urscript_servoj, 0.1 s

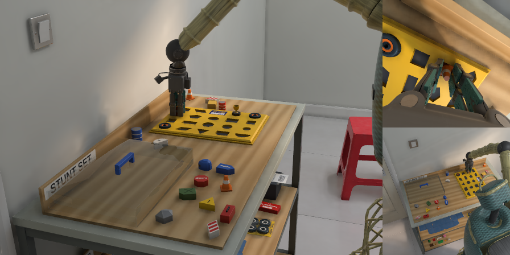R joints 120 21 17 82 -40 -43 15, 874 -311 843, 5 -3 -100, 10 -99 3, 24. Torso joints 629. Camera 295 1398 1512, 27 -88 -38, -96 -28 -3
servoj([2.0952, 0.3615, 0.2933, 1.4317, -0.6938, -0.7486, 0.2571])
rq_move(200)
set_torso([0.629])

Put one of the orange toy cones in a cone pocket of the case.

servoj([2.0941, 0.3618, 0.2937, 1.4311, -0.6936, -0.7482, 0.2569])
rq_move(179)
